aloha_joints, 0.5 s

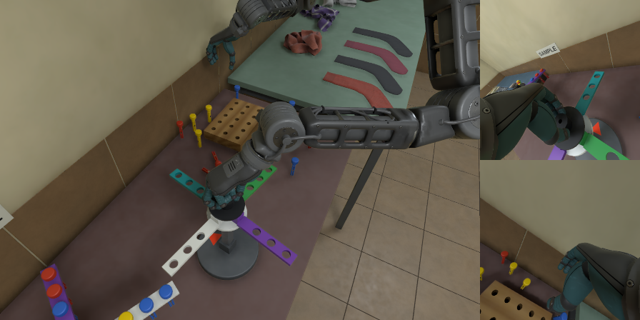R joints -30 12 -28 135 -41 -97 78, 282 -210 248, 0 0 -100, 57 -82 0, 60, tips 15 9 124, 21 84 125, 4 84 125, -12 85 122. L joints 1 43 -15 107 31 -59 17, 508 323 247, -1 1 -100, -99 13 1, 26, tips 16 -25 124, 24 -66 126, 6 -66 125, -10 -42 57. Torso joints 572. Base. Camera 661 677 797, -31 -60 -74, -90 45 2
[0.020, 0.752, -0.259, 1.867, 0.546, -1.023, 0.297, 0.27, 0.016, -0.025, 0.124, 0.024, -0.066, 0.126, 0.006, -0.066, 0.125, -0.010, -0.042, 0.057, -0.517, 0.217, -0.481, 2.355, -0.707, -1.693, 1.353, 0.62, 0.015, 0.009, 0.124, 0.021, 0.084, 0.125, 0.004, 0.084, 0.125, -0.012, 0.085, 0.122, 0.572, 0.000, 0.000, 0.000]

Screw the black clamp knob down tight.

[0.338, 0.918, -0.526, 1.544, 1.480, -1.056, -0.983, 0.12, 0.017, -0.044, 0.119, 0.022, -0.055, 0.123, 0.006, -0.059, 0.123, -0.010, -0.042, 0.056, -0.518, 0.218, -0.480, 2.354, -0.707, -1.692, 1.354, 0.62, 0.015, 0.009, 0.124, 0.021, 0.084, 0.125, 0.004, 0.085, 0.125, -0.013, 0.085, 0.122, 0.573, 0.000, 0.000, 0.000]
